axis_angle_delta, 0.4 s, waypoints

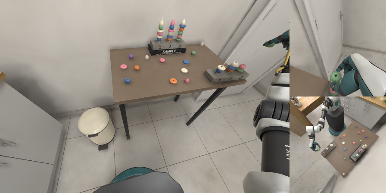R 544 -725 215, 61 4 -79, 6 -100 0, 18, tips 15 23 125, 15 69 125, 6 45 63, -10 43 56, -22 42 51. Base. Head -14 37. Camera 206 -27 409, 59 -19 -79, -24 -97 6

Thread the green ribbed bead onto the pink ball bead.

position: -1.1 -1.0 -0.6; rotation: 0.31 0.95 0.06 0.5; gripper: 0.3; thumb: 0.1 1.2 -0.3; index: 0.2 -1.2 -0.3; middle: 0.0 0.0 0.0; ring: 0.0 0.0 0.0; little: 0.0 0.0 0.0
